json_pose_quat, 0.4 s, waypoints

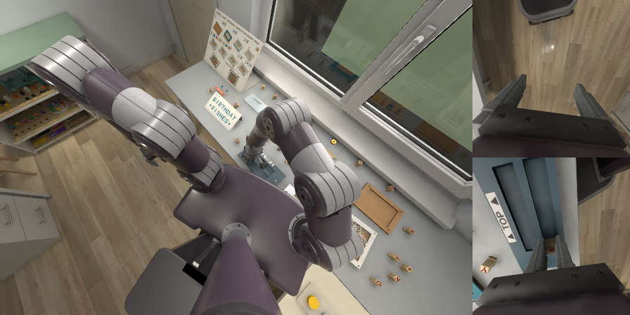R 282 111 29, 1 0 -100, -94 34 -1, 21. L 56 455 127, 0 -1 -100, -92 39 0, 94. Base. Camera -11 31 818, 31 18 -93, 50 -87 0
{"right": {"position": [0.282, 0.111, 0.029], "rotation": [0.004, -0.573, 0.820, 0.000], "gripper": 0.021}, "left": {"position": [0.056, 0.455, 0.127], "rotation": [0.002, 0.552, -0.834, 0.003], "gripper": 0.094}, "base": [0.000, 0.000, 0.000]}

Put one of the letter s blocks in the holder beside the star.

{"right": {"position": [0.282, 0.111, 0.038], "rotation": [0.004, -0.573, 0.820, -0.001], "gripper": 0.032}, "left": {"rotation": [0.002, 0.552, -0.834, 0.002]}}
